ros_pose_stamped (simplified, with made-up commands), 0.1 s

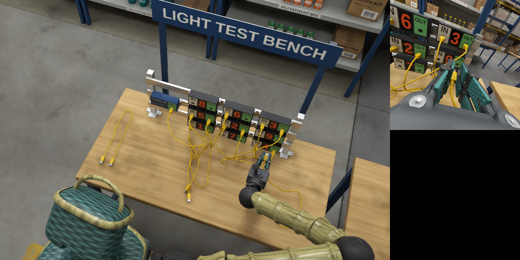R 665 -522 1083, 92 -29 -24, -29 -95 4, 15. Base. Camera -191 -264 2591, 54 4 -84, 11 -99 3
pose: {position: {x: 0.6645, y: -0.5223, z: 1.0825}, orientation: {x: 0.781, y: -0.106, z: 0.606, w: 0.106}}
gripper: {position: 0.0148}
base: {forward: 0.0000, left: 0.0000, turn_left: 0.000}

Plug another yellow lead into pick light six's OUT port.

pose: {position: {x: 0.6893, y: -0.4739, z: 1.1078}, orientation: {x: 0.782, y: -0.102, z: 0.609, w: 0.091}}
gripper: {position: 0.0058}
